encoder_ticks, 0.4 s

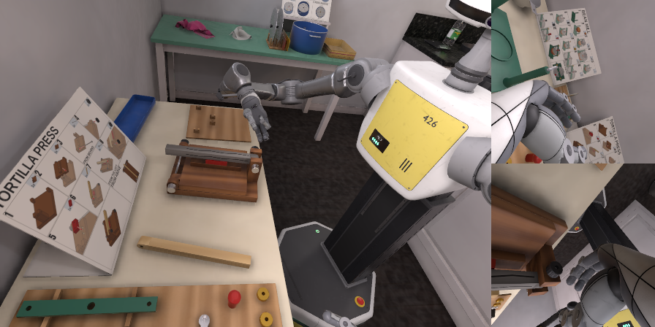R joints 4 53 2 106 -63 99 -32, 407 -261 164, 18 98 -2, -63 10 -77, 38, tips 14 24 134, 25 78 135, 7 78 135, -10 43 71. L joints -8 46 10 114 -88 29 -107, 546 316 230, 46 -87 16, -84 -38 39, 38, tips 14 -24 134, 26 -78 136, 6 -78 136, -11 -43 72. Torso joints 685. Base. Camera 751 352 663, -34 -65 -68, -93 33 15
2089,2650,2065,3251,1336,3173,1683,38,14,24,134,25,78,135,7,78,135,-10,43,71,1954,2570,2165,3350,1048,2380,829,38,14,-24,134,26,-78,136,6,-78,136,-11,-43,72,685,0,0,2048

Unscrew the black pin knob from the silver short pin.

2055,2667,1988,3155,1451,3190,1760,39,14,23,134,26,79,135,7,79,135,-11,43,71,2057,2545,2019,3346,969,2402,881,38,15,-24,134,26,-78,136,6,-78,136,-11,-44,72,685,0,0,2048
